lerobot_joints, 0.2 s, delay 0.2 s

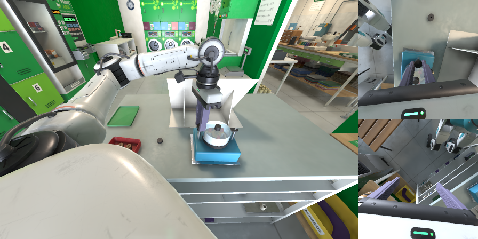R joints -27 125 50 99 -56 100 -145, 397 -333 1138, 0 0 -100, 0 100 0, 128. L joints 99 57 -83 108 -81 102 -155, 429 271 1007, 0 0 -100, 46 89 0, 26. Torso joints 343. Base. Head 48 39. Camera 128 63 1324, 52 58 -63, 74 -67 0
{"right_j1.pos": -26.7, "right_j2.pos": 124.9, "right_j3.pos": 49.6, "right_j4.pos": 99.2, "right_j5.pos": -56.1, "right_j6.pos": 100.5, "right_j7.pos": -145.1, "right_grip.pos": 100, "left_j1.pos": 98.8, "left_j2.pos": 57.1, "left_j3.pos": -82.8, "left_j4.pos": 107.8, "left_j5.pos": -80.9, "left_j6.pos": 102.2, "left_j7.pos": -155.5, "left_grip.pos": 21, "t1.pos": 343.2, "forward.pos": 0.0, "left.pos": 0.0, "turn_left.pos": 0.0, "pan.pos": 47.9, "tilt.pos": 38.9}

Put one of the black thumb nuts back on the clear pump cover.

{"right_j1.pos": -26.6, "right_j2.pos": 125.1, "right_j3.pos": 49.7, "right_j4.pos": 98.7, "right_j5.pos": -55.9, "right_j6.pos": 100.8, "right_j7.pos": -145.3, "right_grip.pos": 100, "left_j1.pos": 101.0, "left_j2.pos": 57.1, "left_j3.pos": -85.1, "left_j4.pos": 107.7, "left_j5.pos": -79.9, "left_j6.pos": 101.5, "left_j7.pos": -145.6, "left_grip.pos": 32, "t1.pos": 340.4, "forward.pos": 0.1, "left.pos": 0.0, "turn_left.pos": 0.0, "pan.pos": 47.9, "tilt.pos": 38.9}
